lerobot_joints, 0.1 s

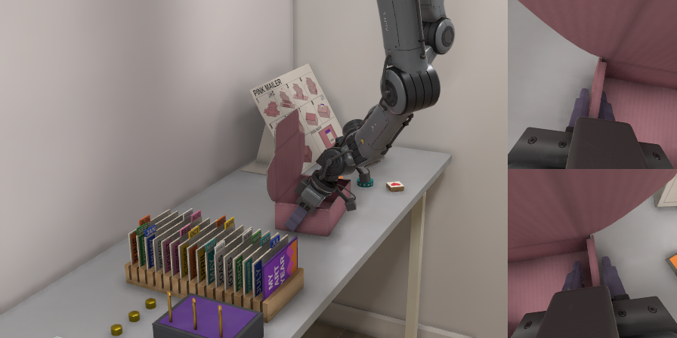R joints -13 18 -59 74 40 -29 34, 260 -139 815, 57 -7 -82, -4 -100 6, 32. L joints -15 5 -50 67 37 -24 20, 264 69 804, 55 2 -83, -4 -100 -5, 15. Torso joints 785. Base. Camera -181 1647 1552, 31 -89 -34, -95 -32 -3
{"right_j1.pos": -13.1, "right_j2.pos": 17.9, "right_j3.pos": -58.7, "right_j4.pos": 74.2, "right_j5.pos": 40.3, "right_j6.pos": -29.5, "right_j7.pos": 33.7, "right_grip.pos": 34, "left_j1.pos": -15.0, "left_j2.pos": 4.8, "left_j3.pos": -49.7, "left_j4.pos": 66.6, "left_j5.pos": 36.8, "left_j6.pos": -23.9, "left_j7.pos": 20.2, "left_grip.pos": 16, "t1.pos": 785.3, "forward.pos": 0.0, "left.pos": 0.0, "turn_left.pos": 0.0}

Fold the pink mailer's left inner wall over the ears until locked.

{"right_j1.pos": -14.2, "right_j2.pos": 20.3, "right_j3.pos": -57.0, "right_j4.pos": 80.7, "right_j5.pos": 37.8, "right_j6.pos": -35.3, "right_j7.pos": 32.8, "right_grip.pos": 34, "left_j1.pos": -13.5, "left_j2.pos": 2.9, "left_j3.pos": -50.0, "left_j4.pos": 61.5, "left_j5.pos": 37.9, "left_j6.pos": -20.8, "left_j7.pos": 20.9, "left_grip.pos": 34, "t1.pos": 784.0, "forward.pos": 0.0, "left.pos": -0.1, "turn_left.pos": 0.0}
